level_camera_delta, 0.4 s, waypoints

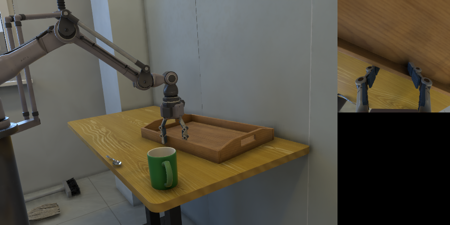R -6 320 986, -1 100 0, 89 1 -46, 73. Camera 1078, -2 21 98, 100 9 0

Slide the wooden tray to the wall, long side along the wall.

R541500509500520499498
